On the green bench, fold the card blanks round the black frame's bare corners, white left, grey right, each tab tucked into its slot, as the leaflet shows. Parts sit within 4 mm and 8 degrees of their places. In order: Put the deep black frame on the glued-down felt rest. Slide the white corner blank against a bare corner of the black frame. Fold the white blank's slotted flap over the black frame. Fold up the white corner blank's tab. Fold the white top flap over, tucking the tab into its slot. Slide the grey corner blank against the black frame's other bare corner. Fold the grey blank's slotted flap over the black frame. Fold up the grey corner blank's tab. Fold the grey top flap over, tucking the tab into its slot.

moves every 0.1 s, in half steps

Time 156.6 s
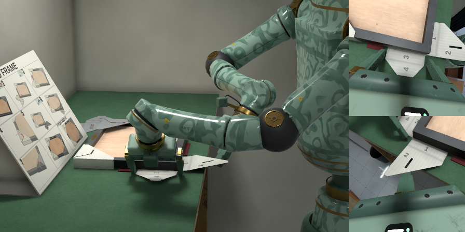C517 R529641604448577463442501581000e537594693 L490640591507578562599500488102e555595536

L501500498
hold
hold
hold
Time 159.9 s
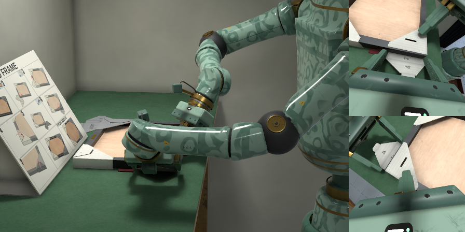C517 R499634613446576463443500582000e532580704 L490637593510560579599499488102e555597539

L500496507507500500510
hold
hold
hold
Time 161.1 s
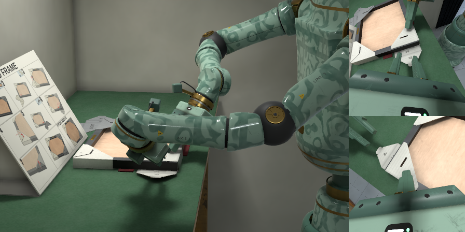C517 R499634613446576463443500582000e532580704 L488626581514562577581537455028e552590536

L496508468507570568500
L496514478507570568500
L499516484508570566500
L505518496507564556500
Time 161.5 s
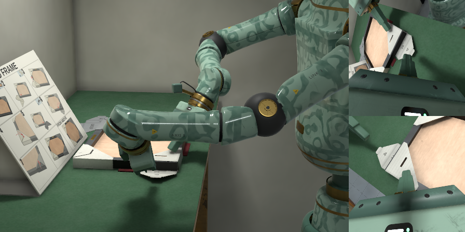C517 R499634613446576463443500582000e532580704 L488629574521568570510570429000e548587541

L510518507507554546500
L508512506505532528500
hold
hold
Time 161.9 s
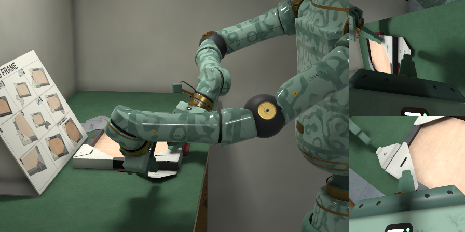C517 R499634613446576463443500582000e532580704 L489631575523571567476571433000e549588542

hold
hold
hold
L499500502
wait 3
L502522501
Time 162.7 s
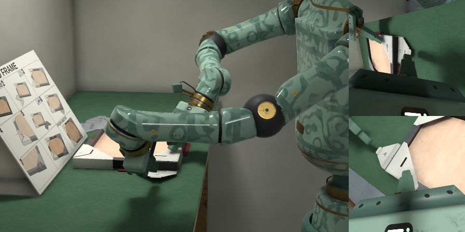C517 R499634613446576463443500582000e532580704 L489631575523571567477571433000e549588542

L505542503500498500500
L505530506
L502510508
L500500510
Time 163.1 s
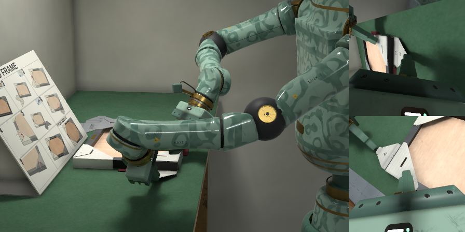C517 R499634613446576463443500582000e532580704 L490637576522571567477571433000e549591544

L500500510
L501500516
L502500521
R502512501 L502502521
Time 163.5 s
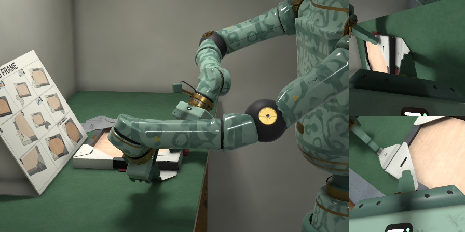C517 R499634613446576463443500582000e532580704 L490637580522571567477570433000e550592544

L501502513
L502502508
L500504507
L501506506
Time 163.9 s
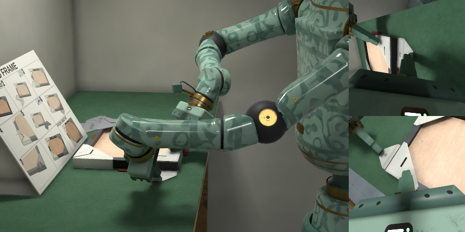C517 R499634613447576463443500582000e532580704 L490638582522571567477570433000e550593545

L499508504
L501510503
L499510502
hold
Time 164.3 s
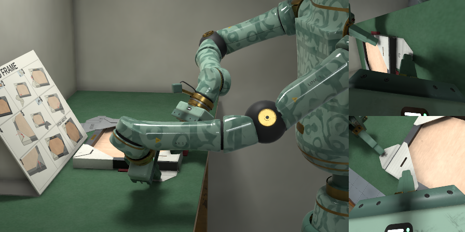C517 R499634613447576463443500582000e532580704 L490640583522571567477571433000e550593546

L500502500
L499490497
L501476496
L498466492
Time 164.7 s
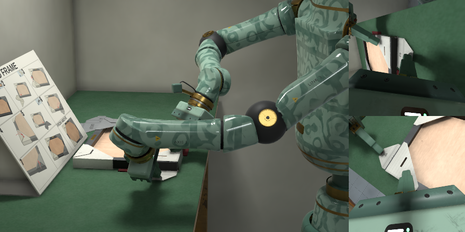C517 R499634613447576462443500582000e532580704 L490638582522571567477571433000e550593545

L497468486500500500530
L498478479
L499494477
L501510488
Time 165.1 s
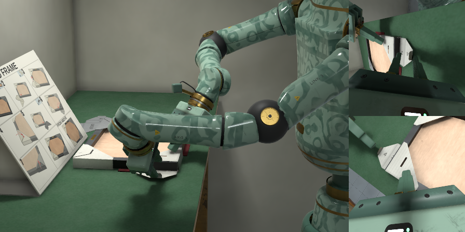C517 R499634613447576463443500582000e532580704 L490632579522571567477570433030e550591542

L503518499
L501514503
hold
hold
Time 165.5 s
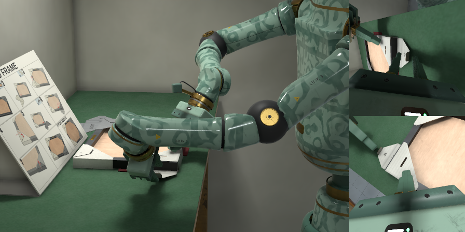C517 R499634613447576463443500582000e532580704 L490635578522571567477571433030e550592543

L500500500
L502502501
L502510508
L503516514
L502512518
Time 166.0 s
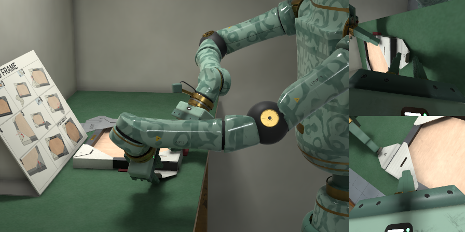C517 R499634613447576463443500582000e532580704 L491637580522571567477571433030e551593544

L502502518
L501500520
L500496517
L502486518
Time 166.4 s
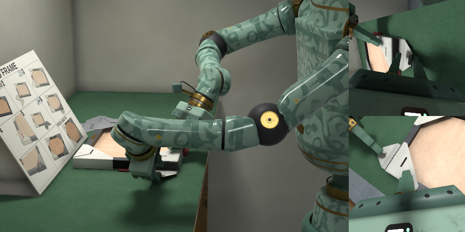C517 R499634613447576463443500582000e532580704 L491637583522571567477570433030e551594545

L502476521
L503468524
L503462527
L503466534
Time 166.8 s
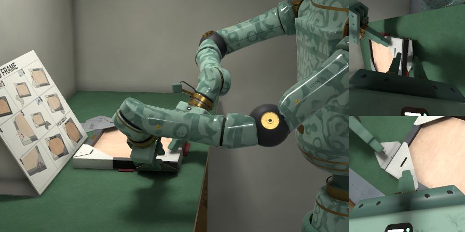C517 R499634613447576463443500582000e532580704 L492630589522571567477570433030e552595545

L503472538
L503480541
L503484541
L504490537
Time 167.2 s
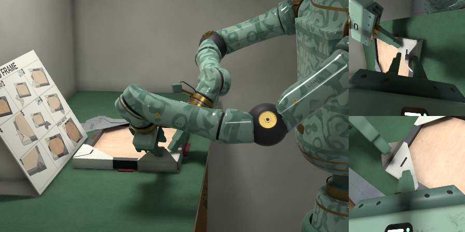C517 R499634613447576462443500582000e532580704 L493626597522571567477570433030e551595547

L503496531
L503504527
L501506523
L500506517
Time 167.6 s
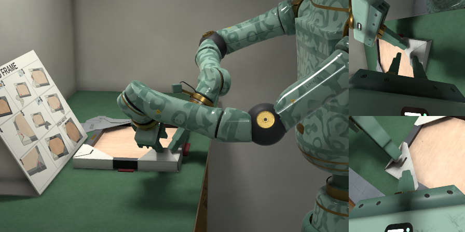C517 R499634613447576462443500582000e532580704 L493626603523571567477570433030e551595550

L501506513
L503506509
L502504508
L499506504
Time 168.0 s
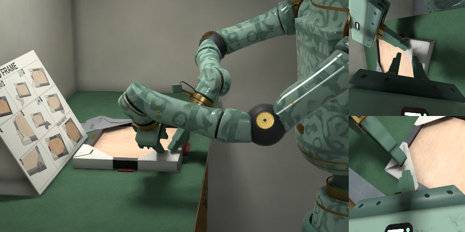C517 R499634613447576462443500582000e532580704 L494627605522571567477570433030e551596551

L499506502
L499506502
L501508503
L501508503
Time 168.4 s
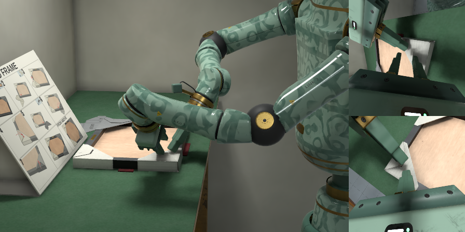C517 R499634613447576462443500582000e532580704 L493628606522571567477570433030e551597552

L501508503
L501508503
L501510503
hold
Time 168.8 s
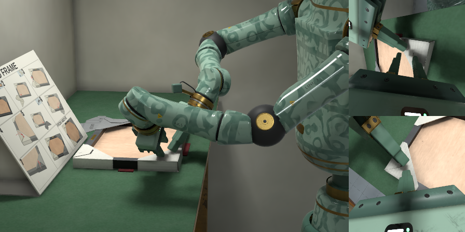C517 R499634613447576462443500582000e532580704 L494630606522571567477571433030e551597553

hold
L500494500
L499484497
L498470492
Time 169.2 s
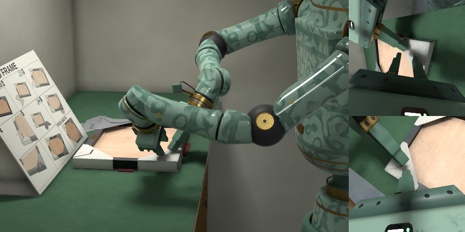C517 R499634613447576462443500582000e532580704 L494628606522571567477570433030e551597552

L499462487
L498474492
L499492497
hold
hold
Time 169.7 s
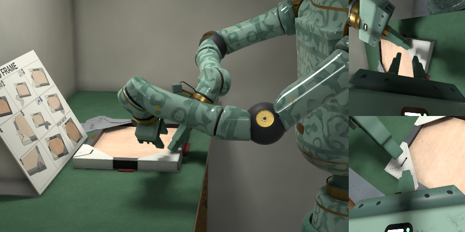C517 R499634613447576462443500582000e532580704 L493623604522571567477570433030e551595550

R504508505 L503480492497500501500
R504504505 L508464478493500503540
R502498504 L522474447480504511540
R502492504 L535492417469508517540
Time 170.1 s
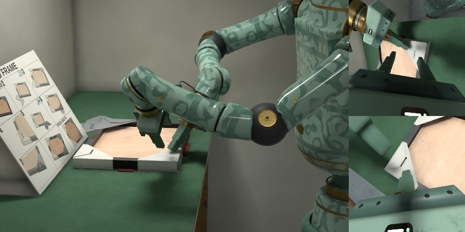C517 R499634613447576463443500582000e532580704 L496618598520577561474564428070e552594543

R503486502 L541508402462508520540
R503484499 L543516399460510519500
R503484499 L542518400460512516500
R504484501498502499500 L541518399460512516500
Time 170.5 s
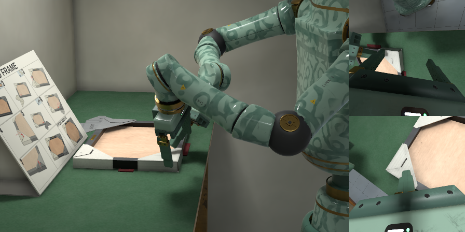C517 R499631613447577463443500582000e532578705 L505621576511593534461536415110e560593526

R504486501490514490500 L542518398460510516500
R506486499478528480500 L541516399458510515500
R508488498463546465500 L532512418466510511500e538492458
R510488500454562454500 L523508443475508507500e528498473
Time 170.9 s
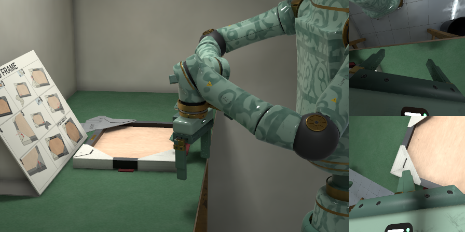C517 R501628613451578461463522590000e533580706 L513624556501600506452506412110e570591514

R512488501452568450500 L513504470e515498486
R513488499453568448500 L505502489496500499500
R513490499457570446500
R514490500460570446500
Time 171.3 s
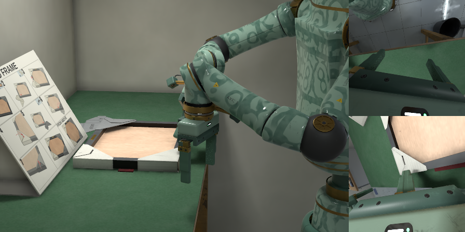C517 R503625613461581456528556578000e536585708 L515625552500600500451500413110e572590512

R517492500461570444500
R518494498464570443500
R517494500467570443500
R517496500469572442500
